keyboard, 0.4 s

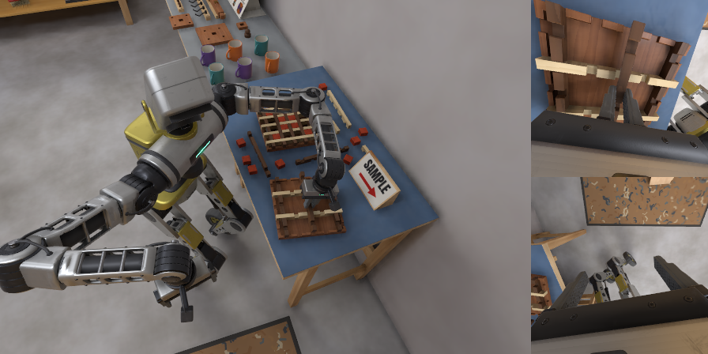R -160 792 194, 0 100 0, -86 0 -51, 110. L 183 921 514, -17 99 -2, -98 -17 -11, 13. Base. Camera 983, 3 83 56, 100 -3 0

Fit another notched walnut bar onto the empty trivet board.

L> f6 w1 x13
